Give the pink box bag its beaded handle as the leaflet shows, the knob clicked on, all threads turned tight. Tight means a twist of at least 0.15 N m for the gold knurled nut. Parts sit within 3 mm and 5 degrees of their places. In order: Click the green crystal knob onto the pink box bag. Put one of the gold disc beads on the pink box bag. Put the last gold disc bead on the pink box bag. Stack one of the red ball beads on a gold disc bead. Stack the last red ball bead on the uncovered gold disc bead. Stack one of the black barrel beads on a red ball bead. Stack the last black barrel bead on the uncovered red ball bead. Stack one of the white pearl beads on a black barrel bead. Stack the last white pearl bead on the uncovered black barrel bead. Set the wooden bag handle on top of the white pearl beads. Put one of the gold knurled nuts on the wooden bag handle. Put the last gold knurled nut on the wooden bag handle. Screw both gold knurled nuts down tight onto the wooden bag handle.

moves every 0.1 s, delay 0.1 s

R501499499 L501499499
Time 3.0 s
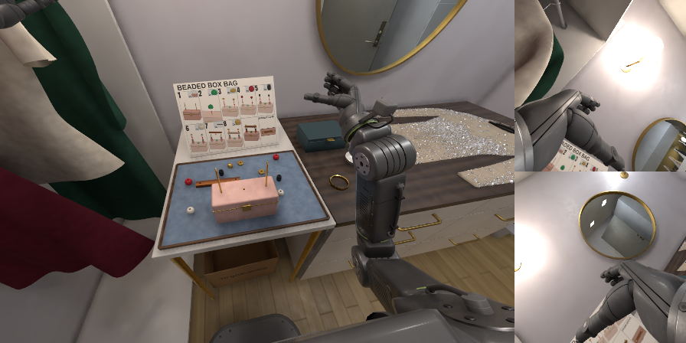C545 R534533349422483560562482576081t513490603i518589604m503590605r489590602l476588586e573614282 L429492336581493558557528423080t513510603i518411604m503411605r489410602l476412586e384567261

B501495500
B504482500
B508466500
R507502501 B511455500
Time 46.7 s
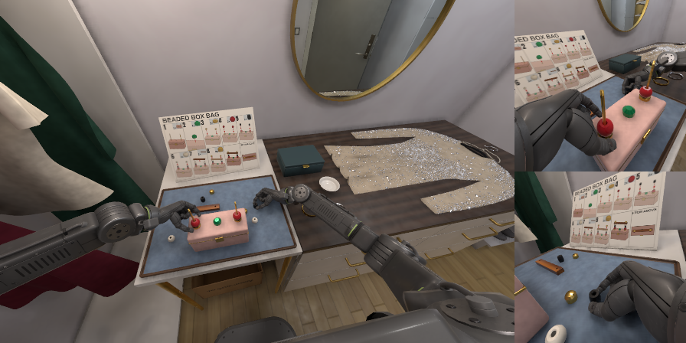C545 R499649349430563466457500590007t513525604i513552605m506537556r492533550l482533545e582609283 L450622315557582490484499401027t513488604i513434606m506463559r492466553l482467548e375569240

R500498499 L499499499t500496500i500504500r500500502l500500502
R499492497 L495499500t500496500r500500501
R498483495m500501498r500501499l500501499 L488499503500500499500t500491499i501509499m500500499r500499498l501500500
R494468488 L479500509500500498500t499500500i500502500m500500501r500500501l500500501
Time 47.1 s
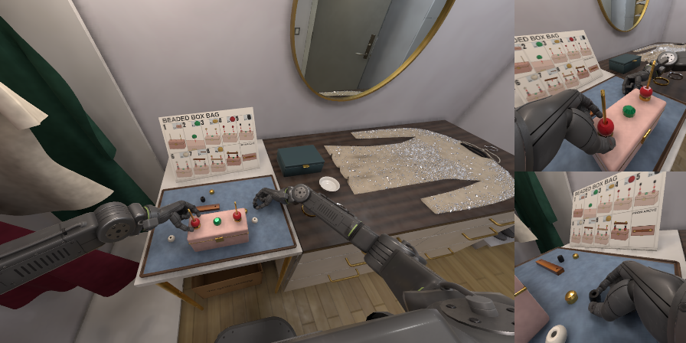C545 R498648349430563466457500590007t513525604i513552605m506537554r492534549l482534544e583609283 L449622315557582490484499401021t513484604i513437606m506463562r492466555l482467550e375568239

R491456482 L471502517499500496500t500501500i500499500r500500501
R488446475e523483503 L470507529499500494500
R488442473i502489496r499501499l500501499 L473514539499500491500
R489440472 L478523546499500490500
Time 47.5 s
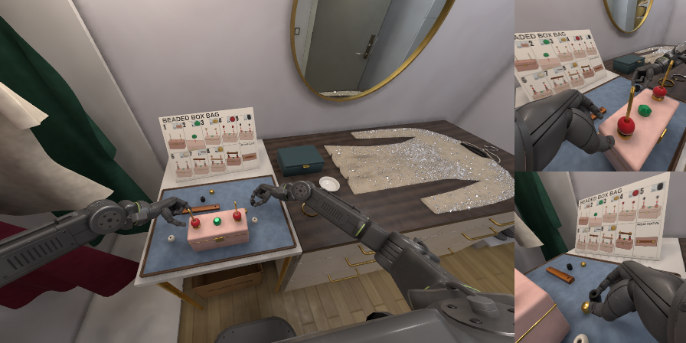C545 R495633343430564467457500590008t513525604i513552605m506538553r492534548l482535543e590604284 L440623322561579489484499401020t513484604i513438605m506463563r492466556l482467550e376570242

R490440471 L482530549499500489500
R489440470 L488534551499500489500
R488442469 L493535552499499489500
R485447467 L498534551499499491500
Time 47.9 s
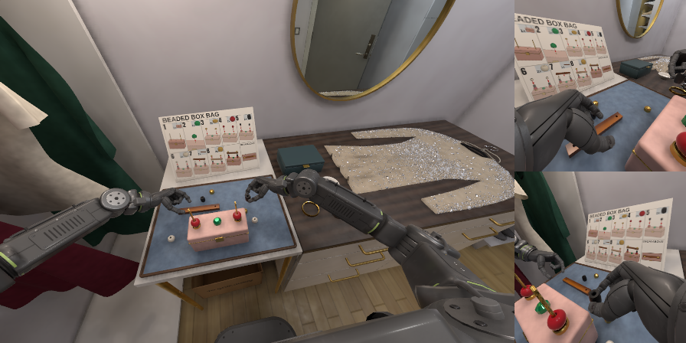C545 R492613333430563467457500590008t513525604i513552605m506538553r491535547l482536543e594599285 L434633339571570487483500401021t513484604i513438605m506463563r492466556l482467551e385583254

R483456467 L501532547499499493500
R483469471 L503525537500499496500
R486482477 L504517526500499498500
R491492485 L503509514
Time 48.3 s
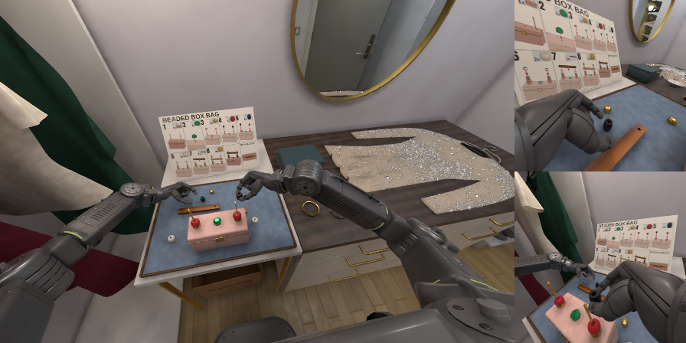C545 R486599323430563467457500590008t513525604i513552605m506538553r491535547l482536543e591598288 L434643354577563487483500401021t513484604i513438605m506463563r492466556l482467551e401591269

hold
R499499497
hold
hold
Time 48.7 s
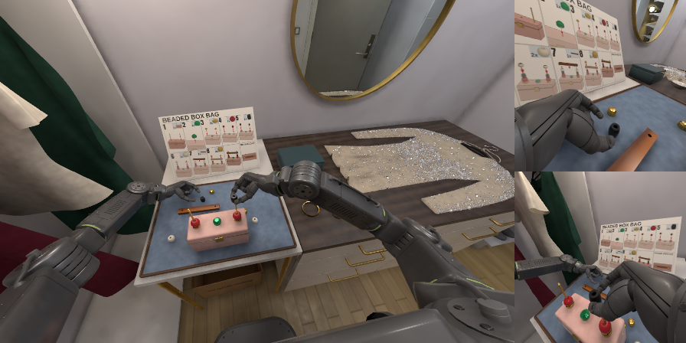C545 R484598321430563466457500590008t513525604i513552605m506538553r491535547l482536543e591599288 L434644357577563488484500401021t513484604i513438605m506463563r492466556l482467551e404591271

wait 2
R500501500499500500500 L503501498
R501503501498500499500 L506504498
R501504501 L510507497
R501504500 L511508497
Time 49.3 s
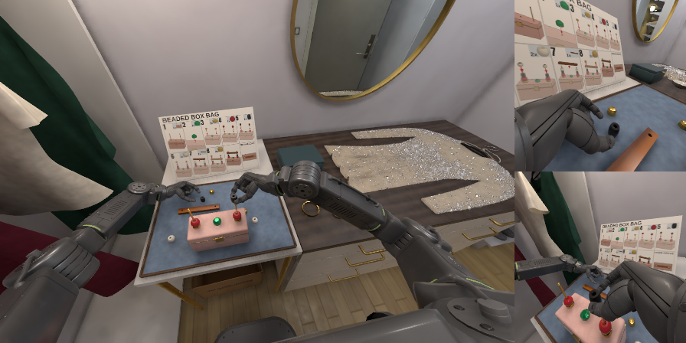C545 R484599321430563465457501590008t513525604i513552605m506538553r491535547l482536543e590599288 L435645357577563488484500401021t513484604i513438605m506463563r492466556l482467551e404592271

R500505499 L512508497
R500506498 L511506497t500498500i500503500
R500508498 L508505497t500495500i500505500
R500512499 L505503498i500505500
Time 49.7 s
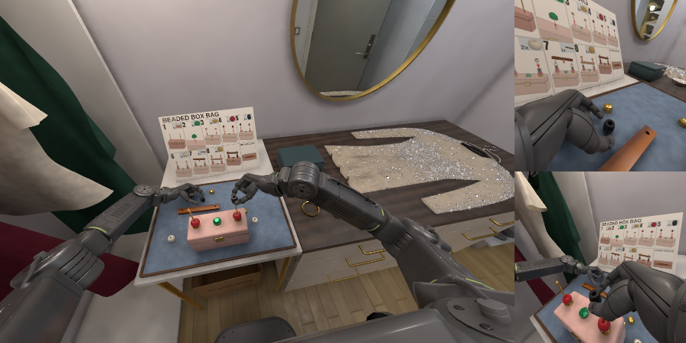C545 R484601321431563465456502590008t513525604i513552605m506538553r491535547l482536543e590600287 L439648356577563488484500401019t513483604i513439605m506463563r492466556l482467551e405594270

R501518499 Lt500496500i500506500
R501523499 L502500499t500497500i500506500
R501526499 Lt499497500i500506500
R500527499t502508498i501492498r500501500 L501499498t499496500i500506500
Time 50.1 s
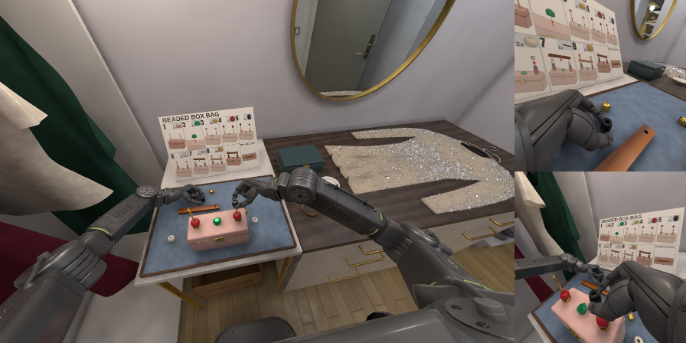C545 R484607321431563465456502590008t513525604i513552605m506538553r491535547l482536543e591602284 L440649356577563488484500401010t513478604i513446606m506463563r492466556l482467551e406594271

R500523499t500503499i500497499 Lt499500500i500502499
R500518499t500499500i500501500r500499500 Lt501496499i501506498m500500499r500500499l500500499
R500511499i500501500r500499500 Lt502491497i502510496m500500497r500500497l500500498
Rt500498500i500502500 Lt502487496i502511496l501500498
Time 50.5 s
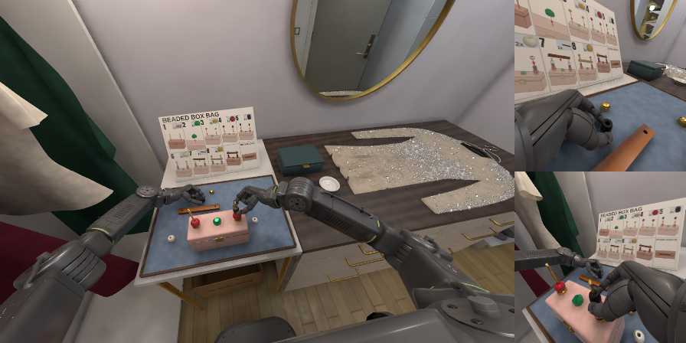C545 R484615321431563465456502590010t513523604i513554605m506538553r491535547l482536542e591604282 L440649356577563488484500401009t513478604i513449605m506463562r492466555l482467550e406594270

Rt500498500i500502500 Lt501488497m500500497l501500498
Rt500494500i500506500m500500501r500500501l500499501 Li502511497m500500497r500500498l501500498
Ri500507500m500499505r500499503l501498502 Lr500500498
Rl500499503 Lm500500497r500500498l500500498
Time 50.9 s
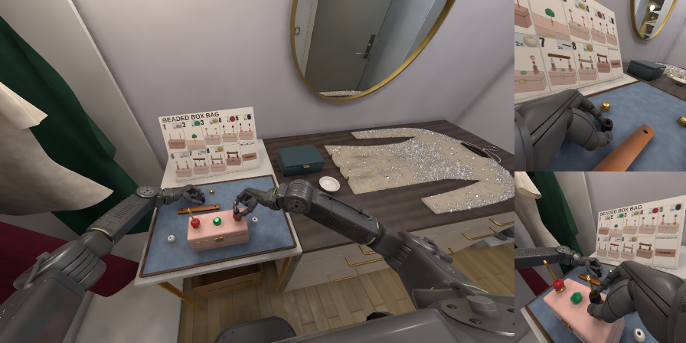C545 R484616321431563465457502590016t513519604i513558605m506538553r491535548l481535543e591604282 L440649356577563488484500401008t513476604i514449605m506463558r492466552l483467547e406594270

Rt500498500m500500505r500499505l501498504
Rm499500505r500500504l500499505 Lm500500498r500500498l500500498
Rr500500503 Lm500500498r500500498
R502499499t500497500i499502500m500499503r500500502 L500498498
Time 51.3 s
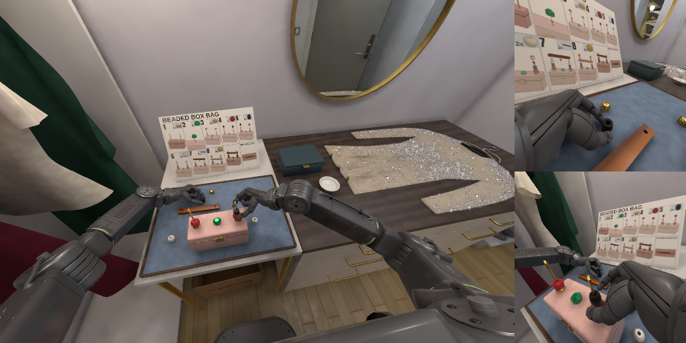C545 R484616321431563465456502590020t513517604i513562605m505537560r491534553l482533548e591604282 L440649356577563488484500401008t513476604i514449606m506463555r492466550l482467545e406594270

R507501502m500500501r500500502 L501493496m500500498r500499498l500499498e493494499
R515505506t500498500m500500501l501500501 L501486493
R524514515501500499500i500501500 L503474483
R532523523502500499500 L504464472500499500500
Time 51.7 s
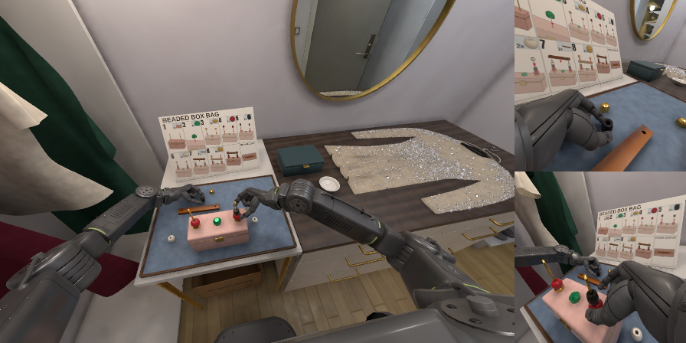C545 R487617323431563465456502590023t512514604i512564605m505537562r492534555l482533550e594602281 L440647355577563488484500401008t513476604i514449606m506463553r492466548l482466543e401592268

R533536526502500498500 L506456463500498500500t502489497m500499499r499499499l500499499
R530545525502501498500 L508452460500498499500
R526552519502501498500 L509450461500498499500
R522553512502501498500 L510449462500498499500
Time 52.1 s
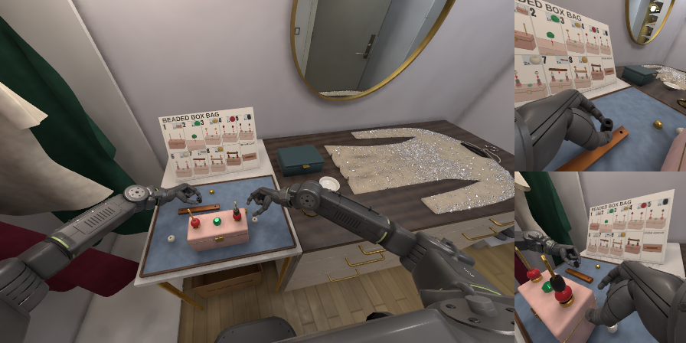C545 R498629332432565466456501590023t512514604i513564605m505537562r492534555l482533550e597601279 L442632344577564490487500401008t513477604i514449606m506462552r491465547l482465542e385583255

R516544507502500498500 L511447464500498499500e473462474
R511532504 L512446465500498499500
R505517502 L512446465500498499500
L512448464499498499500
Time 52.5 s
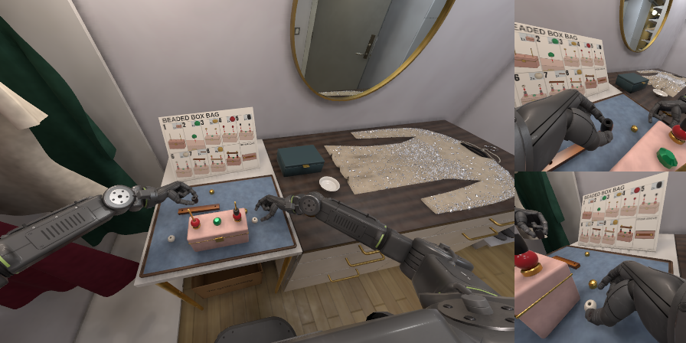C545 R503644335433567468456500590023t512514604i513564605m505537562r492534555l482533550e596603277 L446615332577563493490501401008t513477604i514449606m506462552r491465547l482465542e377570245

L511453461
L510461460500499500500
L507474465
L505487473500500500500
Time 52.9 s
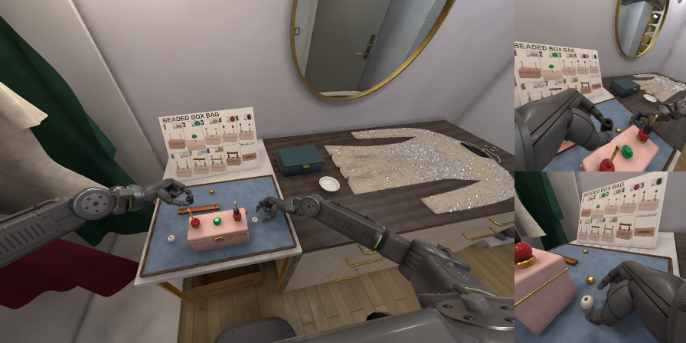C545 R503645335433567468457500590023t512514604i513564605m505537562r492534555l482533550e596603277 L449600319577563494492500400008t513477604i514449606m506462552r491465547l482465542e373561235

L503495484
hold
L501499497
R501500499
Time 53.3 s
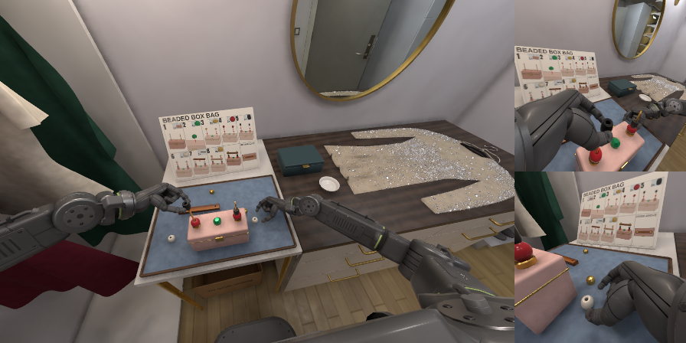C545 R503645335433567468457500590023t512514604i513564605m505537562r492534555l482533550e596603277 L450598314577563494492500400008t513477604i514449606m506462552r491465547l482465542e372560232

hold
hold
Lt503488497i501511496r500499500
hold
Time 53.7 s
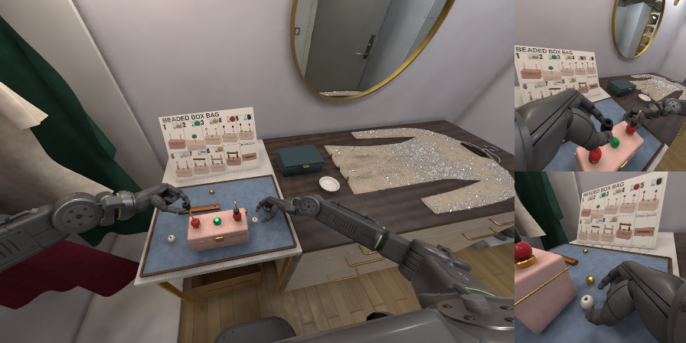C545 R503645335433567468457500590023t512514604i513564605m505537562r492534555l482533550e596603277 L450598314578563494492500400008t513477604i514449606m506462552r491465547l482465542e372560232

hold
Re498503498
R500499499e492513491
Re486522484
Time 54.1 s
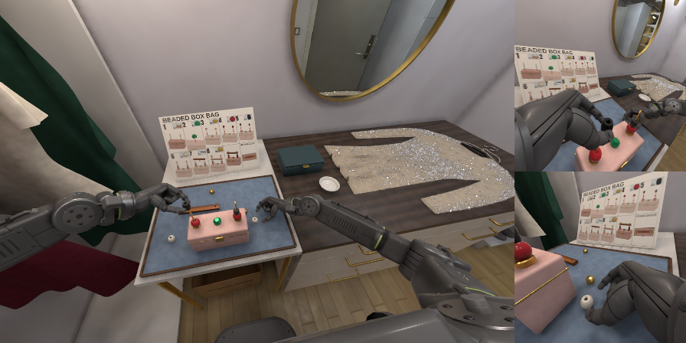C545 R503645335433567468457500590023t512514604i513564605m505537562r492534555l482533550e596605276 L450598314577563494492500400008t515476604i514449605m506462552r491464547l482465542e372560232

Re480528479 Lt499489497
Re476529478
Re474526479
hold
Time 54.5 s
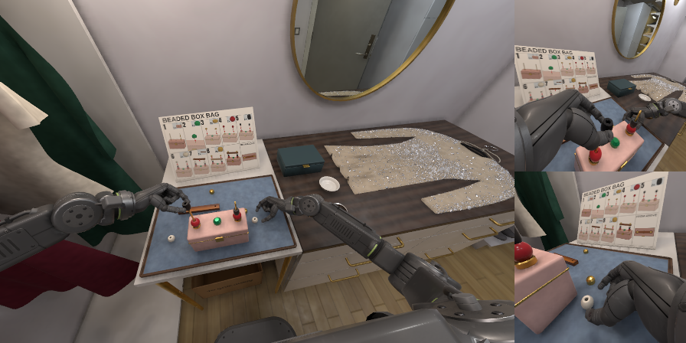C545 R503645335433567468456500590023t512514604i513564605m505537562r492534555l482533550e589614269 L450598314577563494492500400008t514476604i513449605m506462552r491464547l482465542e372560232

hold
hold
hold
hold
Le501509499
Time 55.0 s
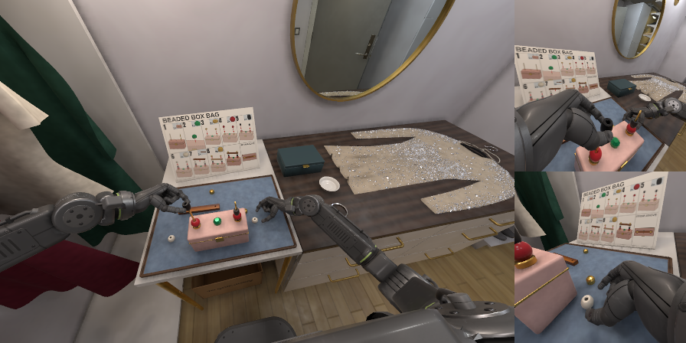C545 R503645335433567468457500590023t512514604i513564605m505537562r492534555l482533550e586616267 L450598314577563494492500400008t514476604i513449605m506462552r491464547l482465542e372560232

Le501514497
L501500499e503520498
Le504522498
Le504525496
